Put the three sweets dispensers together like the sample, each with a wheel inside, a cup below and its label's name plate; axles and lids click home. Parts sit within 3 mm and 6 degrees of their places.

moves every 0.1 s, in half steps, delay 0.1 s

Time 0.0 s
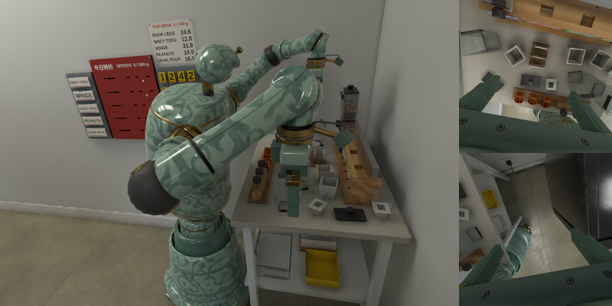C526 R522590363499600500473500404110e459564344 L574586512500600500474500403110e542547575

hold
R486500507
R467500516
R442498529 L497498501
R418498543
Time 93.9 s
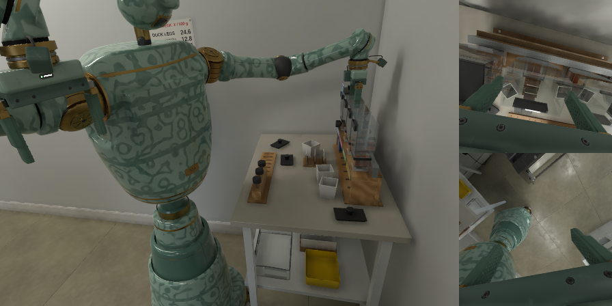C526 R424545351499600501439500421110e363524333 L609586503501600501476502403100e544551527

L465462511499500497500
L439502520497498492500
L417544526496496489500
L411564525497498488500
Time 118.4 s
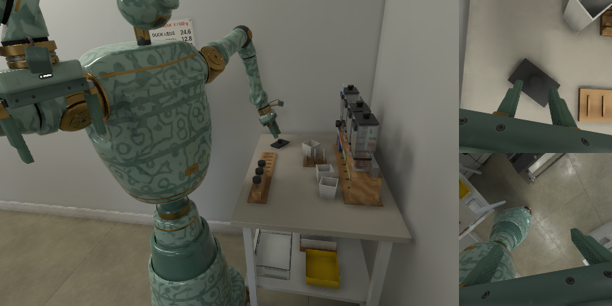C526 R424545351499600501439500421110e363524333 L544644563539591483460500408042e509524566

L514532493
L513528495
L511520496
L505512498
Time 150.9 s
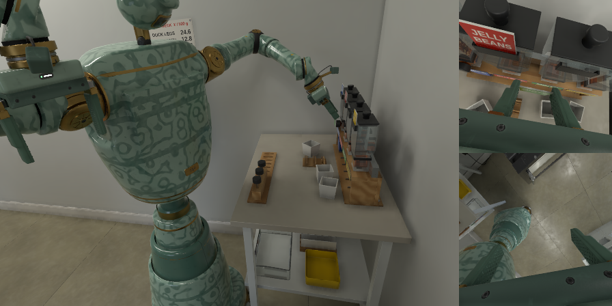C526 R424545351499600501439500421110e364525333 L590590489556582485475500403049e523531557

L517410451
L519434456
L517476466
L511502479
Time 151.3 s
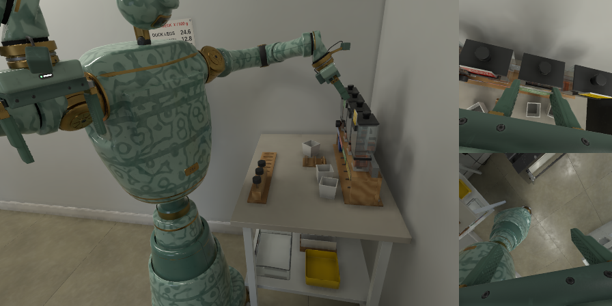C526 R424545351499600501439500421110e364525333 L593573479555582485474499403049e532548548

L506506492
hold
hold
hold
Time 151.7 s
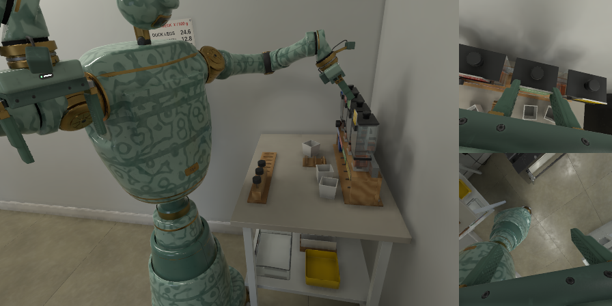C526 R424545351499600501439500421110e364525333 L594574477555582485475499403049e533550547

L500502500
L501506498502500496500
L503510499501500494500
L503510499
L502510501
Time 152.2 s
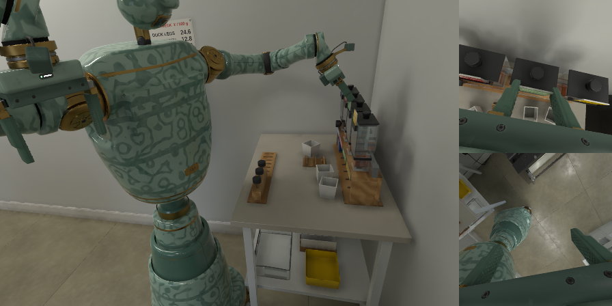C526 R424545351499600501439500421110e364525333 L595576477557581485475500403049e532550547

L500510500500498500500
L499510502
L499510502
L500510500
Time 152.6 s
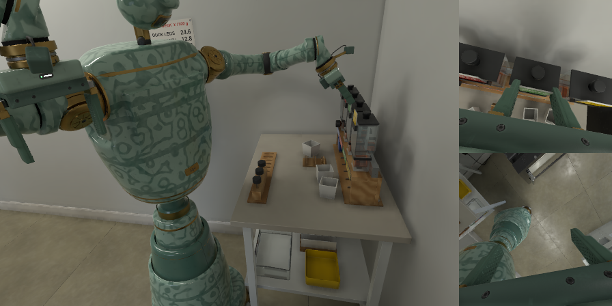C526 R424545351499600501439500421110e364525333 L595578477557581486476500403049e532550548

L500512500
L500512500
L499508502
L497504501
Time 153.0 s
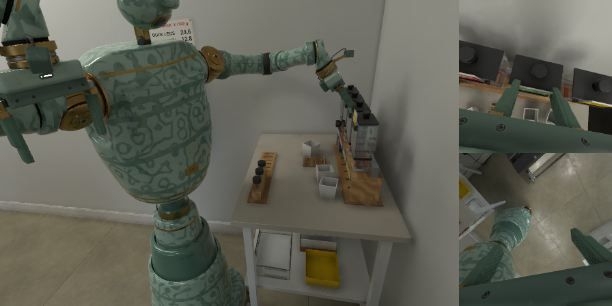C526 R424545351499600501439500421110e364525333 L595581477557581486476500403049e532551548

hold
hold
L500498500500500500517
hold
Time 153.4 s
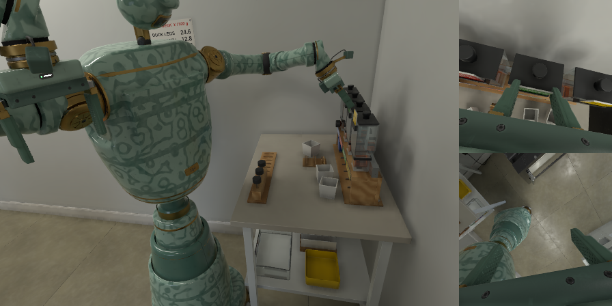C526 R424545351499600501439500421110e364525333 L595581477557581486476500403049e531551548

hold
hold
hold
L490486502
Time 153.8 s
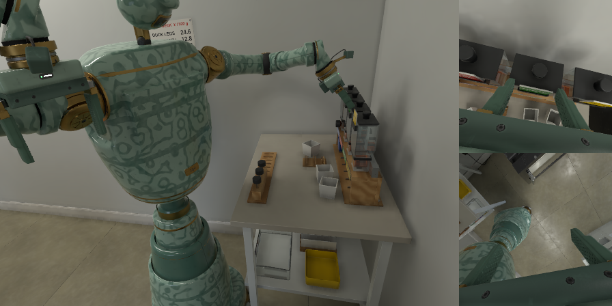C526 R424545351499600501439500421110e364525333 L595581477557581486476500403066e531551548

L475468507500502500500
L454470511506510502500
L434484513510522507500
L426510514512536512500
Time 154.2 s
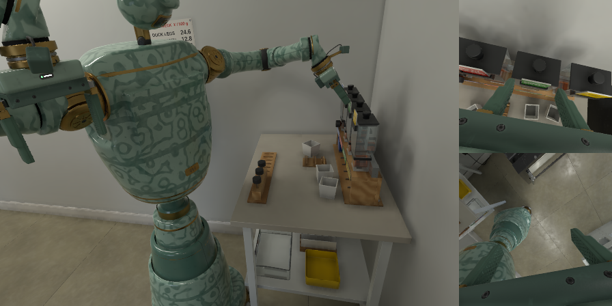C526 R424545351499600501439500421110e364525333 L588576479556582485470503405066e528541553

L425534513515546515500e458412532
L427548512517552516500e462432523
L431550509514556517500e469452517
L435550509513560516500
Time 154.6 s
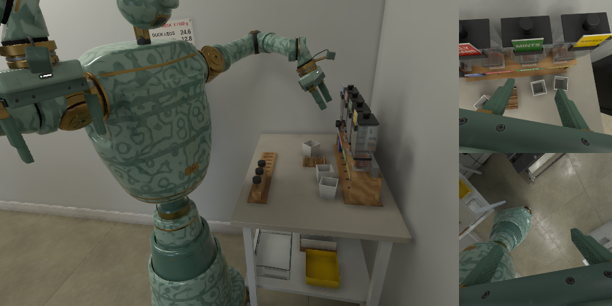C526 R424545351499600501439500421110e364525333 L572584481540589478439508421066e520525559

L440546509509560515500
L440546509505560513500
L441544510503562512500
L441544510502564512500
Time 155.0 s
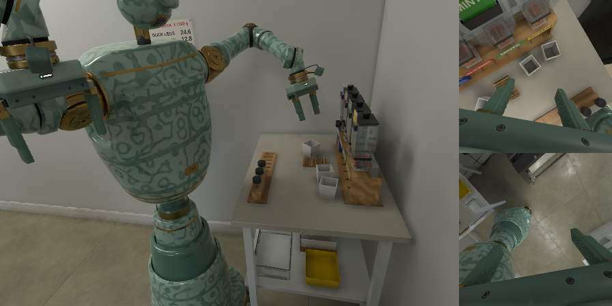C526 R424545351499600501439500421110e363525333 L558594483518594470410504457066e516521561

L441544510498564510500
L441544510494564508500
L441544510492564508500
L438544508489562506500
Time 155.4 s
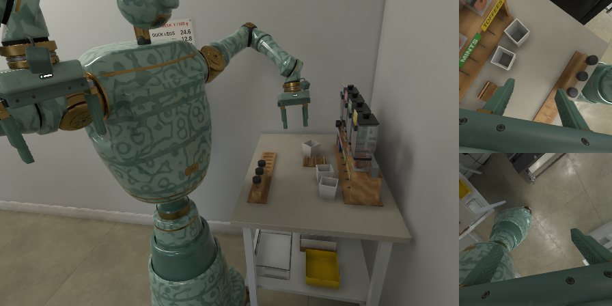C526 R424545351499600501439500421110e363525333 L546604485496593464400496503066e515522561

L438546508486560507500
L437548510484558506500
L435552509482558506500
L435554505481552505500
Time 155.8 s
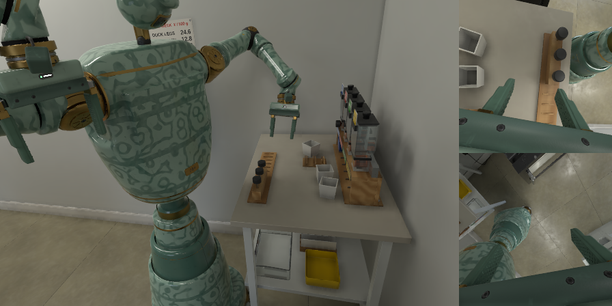C526 R424545351499600501439500421110e363525333 L532614487474588461411494546066e517527561

L436558501481546505500
L449550498486532503500
L464540493491518501500
L480524496
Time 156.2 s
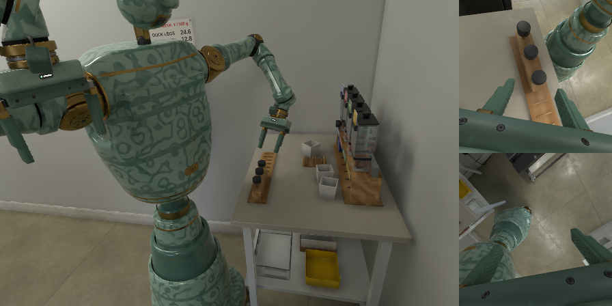C526 R424545351499600501439500421110e363525333 L520626487460582460429499570066e521534559

hold
L500500500500500500500
hold
hold
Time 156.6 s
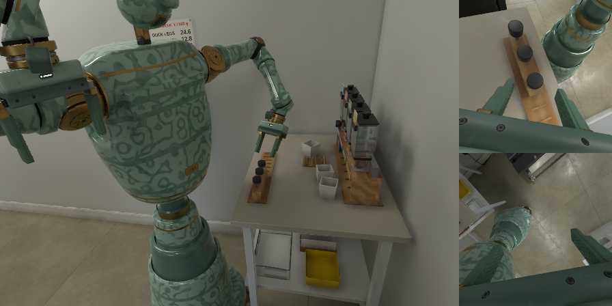C526 R424545351499600501439500421110e363525333 L518628487459582460430500571066e521535559

hold
hold
hold
hold
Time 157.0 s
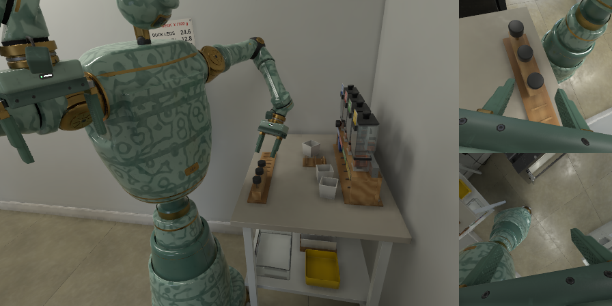C526 R424545351499600501439500421110e363525333 L518628487459582460430500571066e521535559

hold
hold
hold
hold
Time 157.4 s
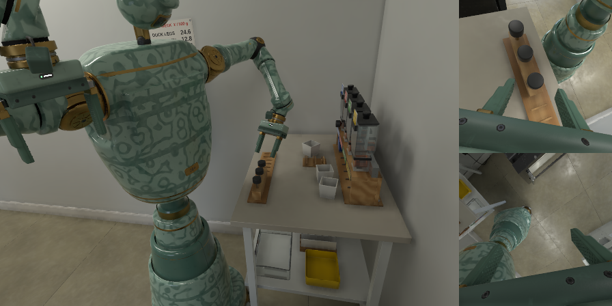C526 R424545351499600501439500421110e363525333 L518628487459582460430500571066e521535559

hold
L493512497500500500480
L488524493
L486530487
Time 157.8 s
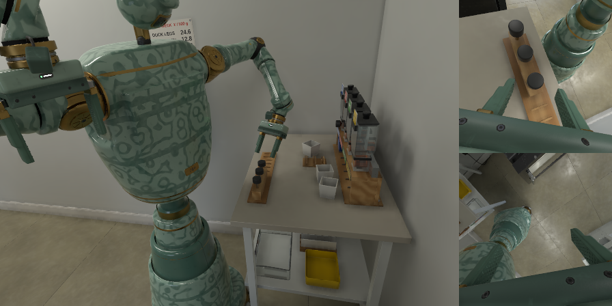C526 R424545351499600501439500421110e363525333 L517629486459582460430500571049e522537559

L485530485
L486524487
L489518491
L493510495
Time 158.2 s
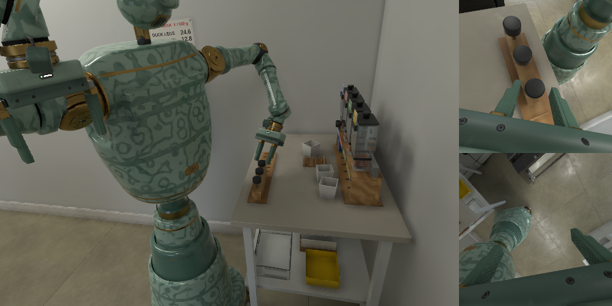C526 R424545351499600501439500421110e363525333 L514635483459582460430500571046e524542557

hold
hold
L500500500500500500460
L500500500500500500460
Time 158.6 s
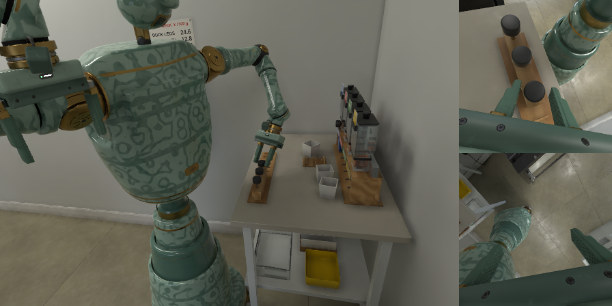C526 R424545351499600501439500421110e363524333 L514636483459582460430500571041e524542557

L500500500500500500460
hold
L500496500
L499478502
L499456502
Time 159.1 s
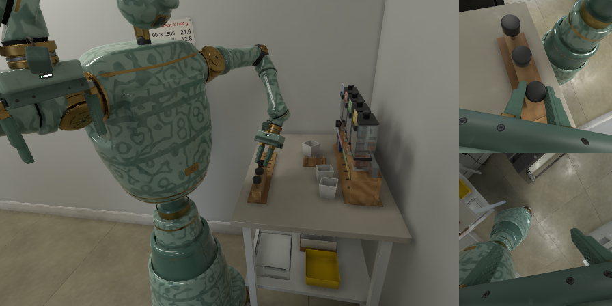C526 R424545351499600501439500421110e363525333 L514636483459582460430500571030e524541557

L502440501499502497500
L507434503499504493500
L533448514496508479500
L563468527492512462500e465454520
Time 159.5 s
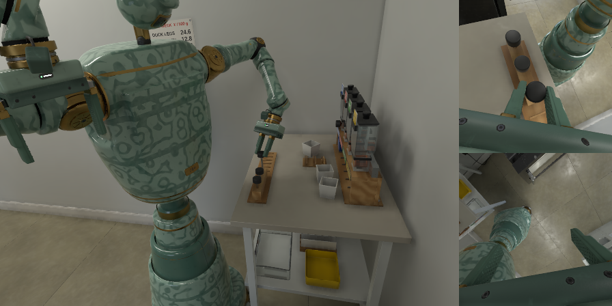C526 R424545351499600501439500421110e363524333 L516623484462584460431504572030e519531560

L575486532491518450500
L576498535494520443500
L575504534497520440500
L573504533502520440500
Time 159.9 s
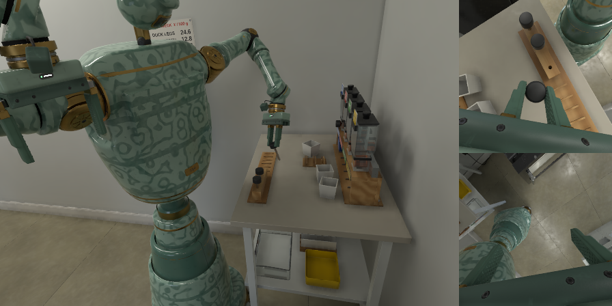C526 R424545351499600501439500421110e364525333 L532621491490590459449531580030e513524563

L573506533506522440500
L568506534511522439500e479506513
L568504534513522438500e475520518
L569500532517520440500e474532519
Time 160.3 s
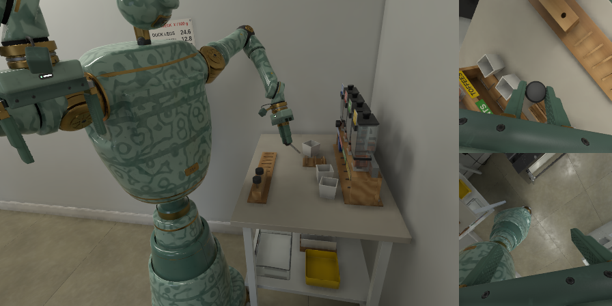C526 R424545351499600501439500421110e364525333 L547622498524589462480543588030e508524566

L569500532521518441500
L574500531523518440500
L574500530526516444500
L577500529529514447500
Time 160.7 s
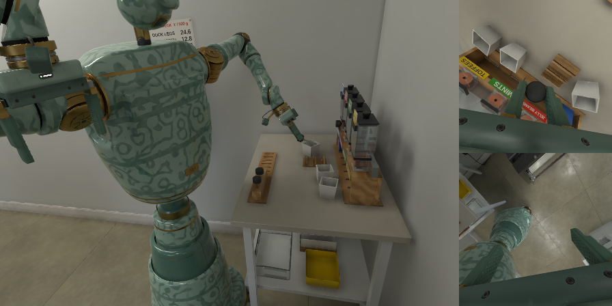C526 R424545351499600501439500421110e364525333 L562622504556577469511530595030e506532568

L580500526529510452500
L580498521527508457500
L568498509519506471500
L552498500512502483500
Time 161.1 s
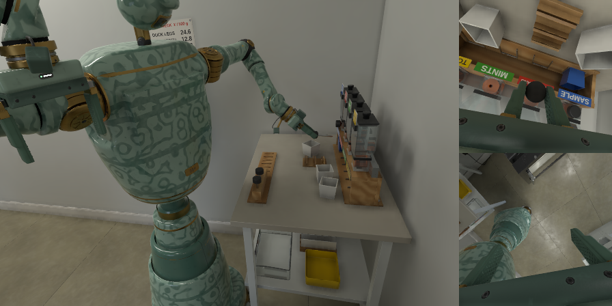C526 R424545351499600501439500421110e364525333 L579622510577560478525504597030e513538565

L529498499
hold
hold
hold
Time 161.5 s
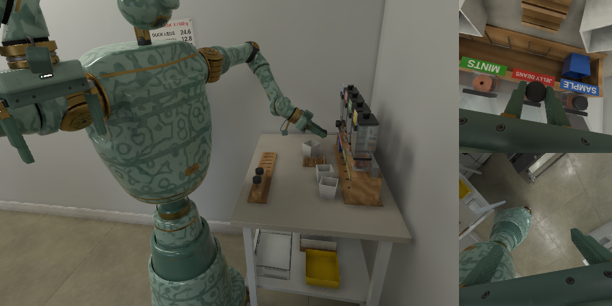C526 R424545351499600501439500421110e364525333 L584622509579557479525500597030e515539564

hold
L503500499500498500500
L508500497501496503500
L511500496
L510500498
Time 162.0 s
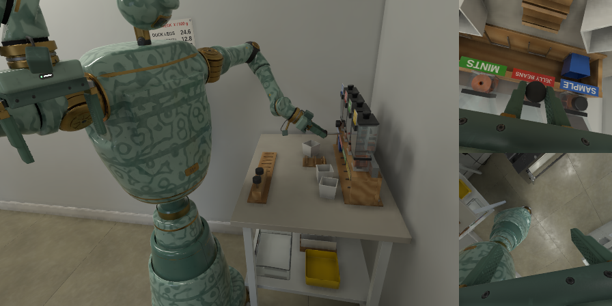C526 R424545351499600501439500421110e364525333 L585622509579558481523500597030e516539563

L512500498
L512498498
L510498498
L511498496
